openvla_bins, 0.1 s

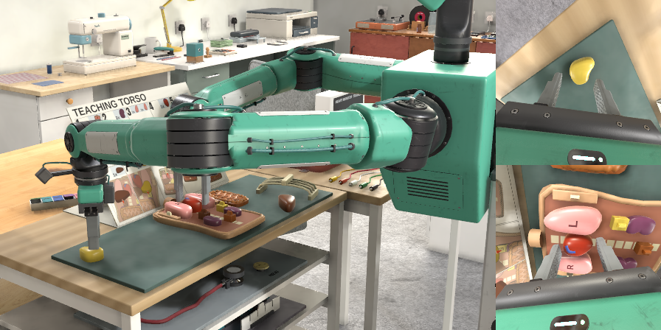R -131 77 1743, 0 96 29, 93 11 -34, 56. L -313 148 1504, 0 96 28, -16 -28 95, 51. Camera 1411, 0 -96 -29

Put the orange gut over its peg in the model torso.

132 121 131 128 148 134 131 128 128 128 128 128 128 119
